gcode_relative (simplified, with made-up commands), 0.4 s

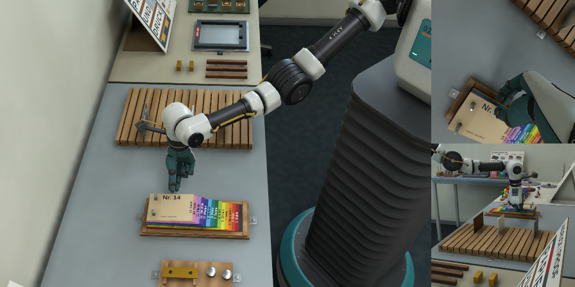R 618 -305 871, 48 51 -71, -47 -54 -70, 10, tips 15 35 124, 24 60 126, 6 60 125, -10 41 61, -22 39 56. Base. Camera 964 350 1853, -41 -54 -74, -80 61 0

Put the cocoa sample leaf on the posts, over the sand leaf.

G91 G1 X-56.3 Y-36.4 Z55.9 A-9.4 B5.5 C21.2 S9.9
M100 (ring) 0.1 -0.3 3.6
M100 (little) -0.6 -0.1 1.4
